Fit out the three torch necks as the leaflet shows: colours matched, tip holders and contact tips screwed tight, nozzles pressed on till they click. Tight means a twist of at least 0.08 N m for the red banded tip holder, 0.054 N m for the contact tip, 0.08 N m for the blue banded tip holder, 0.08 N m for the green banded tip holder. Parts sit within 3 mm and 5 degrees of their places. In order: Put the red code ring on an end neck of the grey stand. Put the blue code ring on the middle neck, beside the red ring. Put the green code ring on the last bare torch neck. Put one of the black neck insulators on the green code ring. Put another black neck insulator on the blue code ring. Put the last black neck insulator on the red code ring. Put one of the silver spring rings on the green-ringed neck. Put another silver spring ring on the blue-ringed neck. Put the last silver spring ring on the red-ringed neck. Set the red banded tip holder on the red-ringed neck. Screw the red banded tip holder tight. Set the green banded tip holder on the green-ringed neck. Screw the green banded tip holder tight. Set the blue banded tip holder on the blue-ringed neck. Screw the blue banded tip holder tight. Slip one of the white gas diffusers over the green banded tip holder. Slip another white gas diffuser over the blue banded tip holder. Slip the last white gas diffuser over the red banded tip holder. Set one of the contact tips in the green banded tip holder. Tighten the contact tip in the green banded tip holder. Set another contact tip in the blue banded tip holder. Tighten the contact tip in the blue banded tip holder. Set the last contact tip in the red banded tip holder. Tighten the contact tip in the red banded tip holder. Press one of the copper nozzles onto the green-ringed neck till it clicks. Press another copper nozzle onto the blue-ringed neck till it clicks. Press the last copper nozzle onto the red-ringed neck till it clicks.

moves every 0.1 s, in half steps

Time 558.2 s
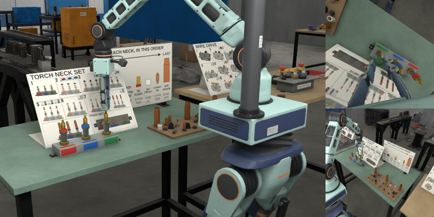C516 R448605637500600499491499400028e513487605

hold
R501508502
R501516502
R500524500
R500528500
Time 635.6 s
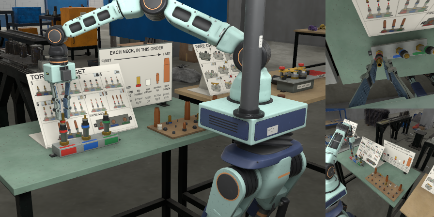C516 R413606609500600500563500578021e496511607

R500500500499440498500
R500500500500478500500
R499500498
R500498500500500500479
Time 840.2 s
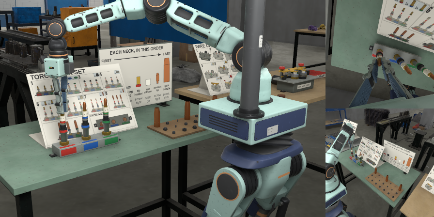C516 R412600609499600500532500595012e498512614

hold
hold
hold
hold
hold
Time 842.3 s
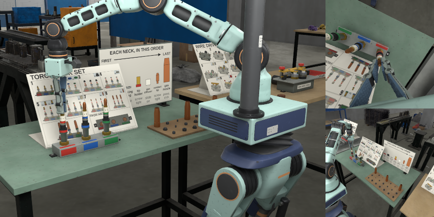C516 R412601609499600500469500405011e496506599

R501496498500610500500
R499496496500610500500
R499496496500608500500
R499496496498610501500
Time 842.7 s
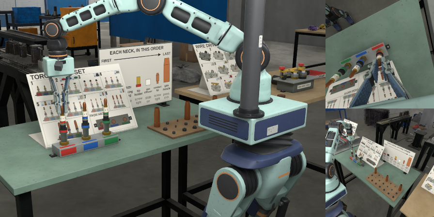C516 R412601610500600500409500459011e495507595

R499494496499608502500
R498494494501608502500
R498494494500610500500
R498494494498608501500
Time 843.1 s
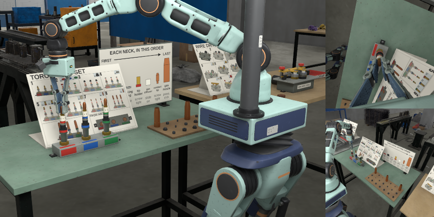C516 R413601610500600500408500540011e495507590

R498494492499610502500
R498494492501602502510
R496494493501566502509
hold
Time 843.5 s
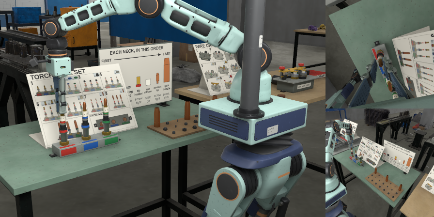C516 R412600609499600500446499584020e494507586

hold
R501502502500492500500
R502502501500458500500
R502502501500418500500
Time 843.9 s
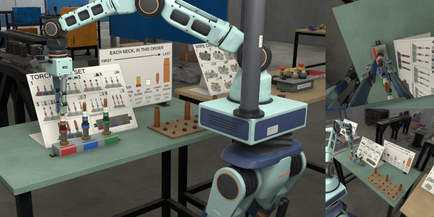C516 R413600609499600500429499570020e495507587

R501500502499402498500
R501500502499398498500
R500502500500398500500
R501500502500398500500
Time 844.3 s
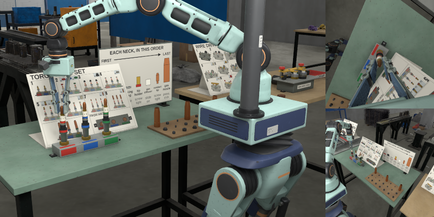C516 R412600609499600500400499501020e495506591

R500500500500398500500
R500500500500398500500
R501500502500398500500
R501500502500398500500
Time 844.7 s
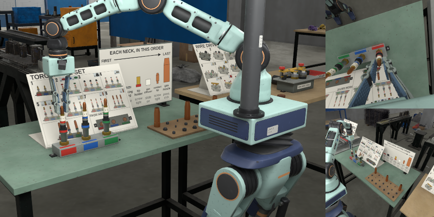C516 R412600609499600500428499431020e496506596

R501502502500398500500
R500502500500400500500
R500500500500398500500
R500500500500398500500
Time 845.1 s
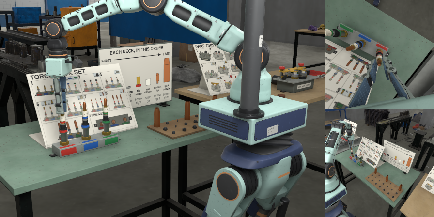C516 R412600609499600500496500400020e496507600

R500500500500398500500
R500500500500400500500
R500500500502398499500
R502500499502398499500
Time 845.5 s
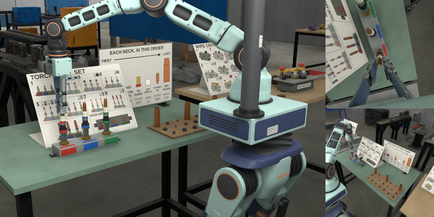C516 R412600609499600500566501425020e497508603

R502500499500398500500
R501500502500396500500
R501502502500398500500
R500502500499398498500
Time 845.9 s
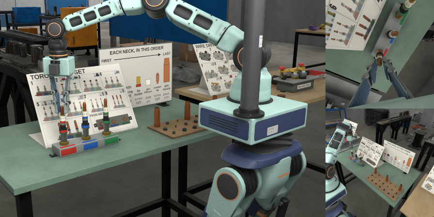C516 R413600609500600500600500493020e498509607

R500500500500398500500
R500500500500398500500
R502500499500400500500
R500502500500398500500e501514525
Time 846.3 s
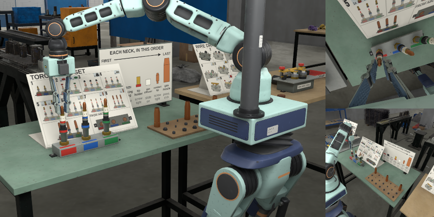C516 R412600609499600500576500565020e498510611

R500502500500398500500
R499500502500404500500
R500500500500440500500
hold
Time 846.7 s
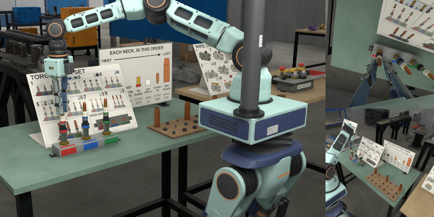C516 R412600609499600500531500595020e498513614

hold
R500500500500500500480
hold
hold
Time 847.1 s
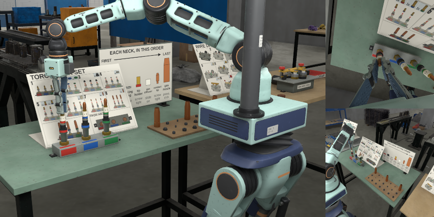C516 R412600609499600500530500595012e498513615

hold
hold
hold
hold
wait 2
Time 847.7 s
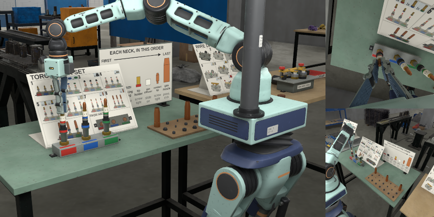C516 R412600609499600500530500595011e498513615

R501498502500546500500
R501498502500590500500
R500498500500606500500
R500498500500608500500
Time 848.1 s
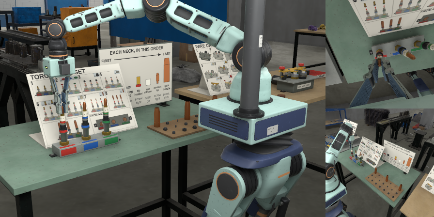C516 R412600609499600500581501558011e498511612

R500498500500608500500
R500498500500606500500
R500498500500608500500
R500498500500610500500
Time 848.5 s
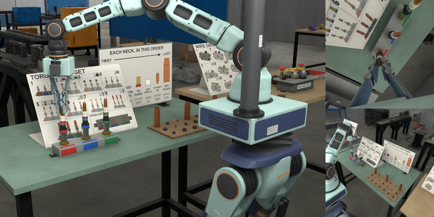C516 R412601609499600499598501481011e498509609

R500496500500606500500
R500496500500608500500
R500496500500606500500
R500496500500608500500
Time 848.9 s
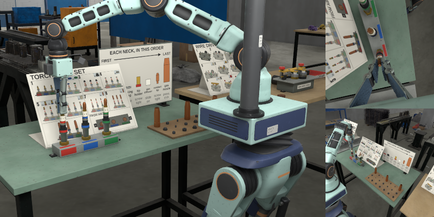C516 R412601609499600500554500416011e497508605

R500496500500608500500
R499496498500606500500
R499496498500606500500
R499496498500608500500
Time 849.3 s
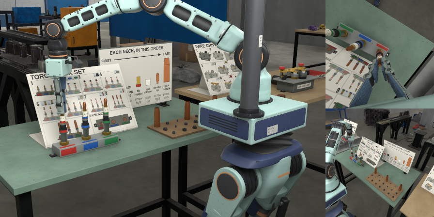C516 R412601609500600500476500403011e496507600

R499496498500610500500
R499496498500606500500
R499496496500606500500
R499496496501608502500
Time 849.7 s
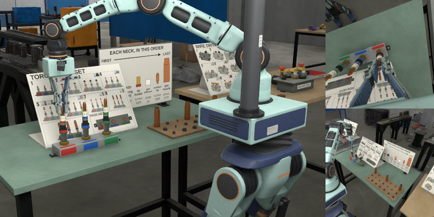C516 R413601609500600500413500451011e495507596

R499494496501608502500
R499494496498608501500
R498494494498608501500
R498494494501606502500
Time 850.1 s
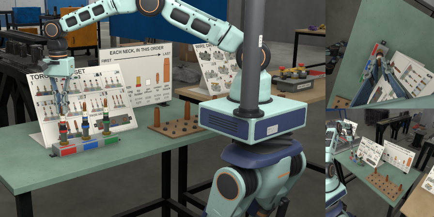C516 R413601610500600500404500528011e495507591

R498494494501610502500
R498494494501602502500
R499494496500562500500
hold
